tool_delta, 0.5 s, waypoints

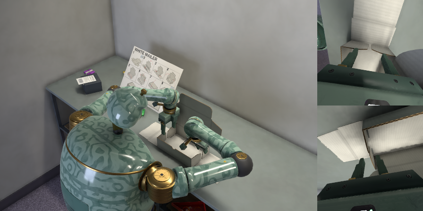R 206 1147 1183, 27 92 28, -72 0 69, 33. L 46 1151 1338, -2 100 -1, 71 2 71, 68. Base. Camera 2053, 0 60 80, 100 1 0

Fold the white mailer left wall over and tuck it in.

R513505553499500497491 L498502506502500500501 B500500500
